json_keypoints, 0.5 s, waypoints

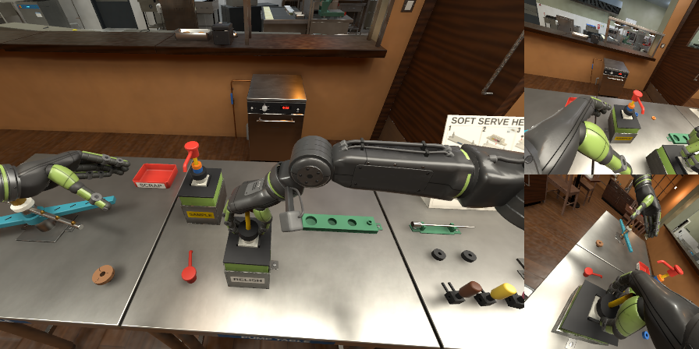R 368 97 1022, 0 1 -100, 2 100 1, 37, tips 14 20 124, 24 72 125, 7 72 125, -10 40 61, -21 39 55. L 363 374 1115, 25 -73 -64, -95 -33 0, 96, tips 15 12 123, 21 -106 124, 4 -106 125, -13 -107 122, -28 -104 102. Base. Head 11 43. Camera 104 18 1436, 72 13 -68, 18 -98 0
{"right": {"points": [368.0, 95.8, 1141.6, 367.1, 68.5, 1021.3, 368.2, 125.8, 1021.9], "thumb": [14.2, 19.7, 124.1], "index": [24.0, 72.1, 125.3], "middle": [6.7, 71.8, 125.0], "ring": [-9.7, 40.0, 61.2], "little": [-21.1, 39.5, 55.2]}, "left": {"points": [333.2, 461.2, 1191.9, 308.5, 355.0, 1115.3, 418.1, 392.9, 1115.2], "thumb": [15.0, 12.0, 123.1], "index": [21.1, -105.6, 124.2], "middle": [4.0, -106.2, 125.3], "ring": [-12.5, -106.9, 121.5], "little": [-28.1, -104.4, 102.2]}, "base": [0.0, 0.0, 0.000], "head": [0.184, 0.746]}

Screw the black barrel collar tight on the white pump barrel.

{"right": {"points": [367.3, 96.5, 1142.6, 353.7, 81.5, 1022.5, 382.6, 112.4, 1022.8], "thumb": [17.0, 37.7, 120.1], "index": [22.7, 62.4, 123.3], "middle": [6.5, 62.8, 122.4], "ring": [-9.6, 40.9, 57.0], "little": [-21.0, 40.0, 52.9]}, "left": {"points": [332.7, 461.4, 1192.0, 308.1, 355.2, 1115.4, 417.7, 393.2, 1115.4]}, "base": [-0.1, -0.1, 0.000]}
